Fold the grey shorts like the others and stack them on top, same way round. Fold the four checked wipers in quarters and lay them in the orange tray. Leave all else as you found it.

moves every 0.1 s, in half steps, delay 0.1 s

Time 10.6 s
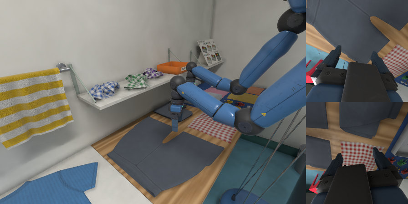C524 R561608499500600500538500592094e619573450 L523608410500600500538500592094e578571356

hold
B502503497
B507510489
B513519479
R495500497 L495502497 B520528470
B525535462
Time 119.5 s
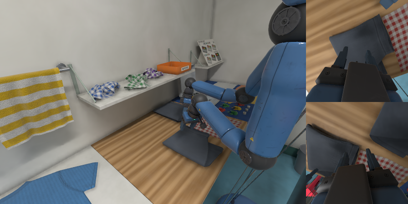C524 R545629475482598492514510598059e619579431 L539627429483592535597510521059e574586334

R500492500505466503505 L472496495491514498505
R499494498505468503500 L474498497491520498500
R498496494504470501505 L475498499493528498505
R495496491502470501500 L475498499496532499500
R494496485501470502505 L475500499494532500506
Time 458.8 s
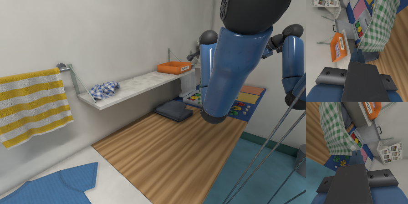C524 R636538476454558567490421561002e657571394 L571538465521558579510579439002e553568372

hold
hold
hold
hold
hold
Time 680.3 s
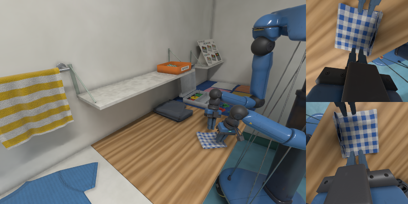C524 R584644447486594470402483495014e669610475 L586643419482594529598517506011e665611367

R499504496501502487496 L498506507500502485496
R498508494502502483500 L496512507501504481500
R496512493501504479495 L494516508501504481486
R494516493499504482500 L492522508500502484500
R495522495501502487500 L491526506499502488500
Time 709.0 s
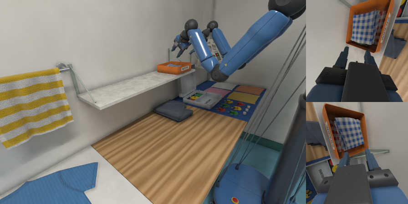C524 R565527551431569523447430548050e648549510 L536527520470569566554569452050e586549442

R522498488503500503500 L513498480503500503500
R532498481503498503505 L519496470505500505504
R543496476505498505500 L526494460505500505500
R550494472506500507500 L533494452506500507507
R552494471506500507500 L534494449506500509500
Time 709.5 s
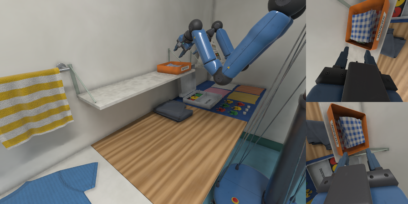C524 R572527547429566525449427546055e653553507 L540527513468566568551573454050e590553437

R552494471506500507504 L532496450506500507507
R543496476506500507500 L526496458505500505500
R533496483503500505500 L520496468503500505500
R522498490503500503500 L513498480
R513500494 L508500490501502502500
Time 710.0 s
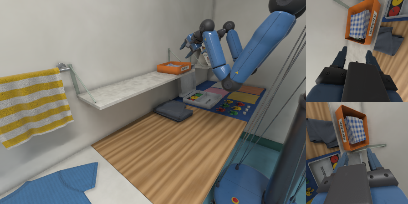C524 R585525540425560528454422542059e663559501 L549525500464560572546578458060e597559427

R506500498 L503502495
hold
hold
L500498500
hold
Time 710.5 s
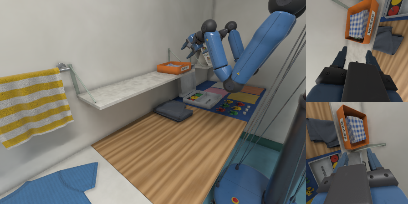C524 R587525540425559529454421541059e665559500 L550525499464559572545579458060e598559426

hold
hold
hold
hold
hold
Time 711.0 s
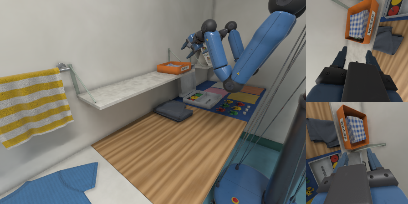C524 R587525540425559529454421541059e664559500 L550525499464559572545579458060e598559426

done
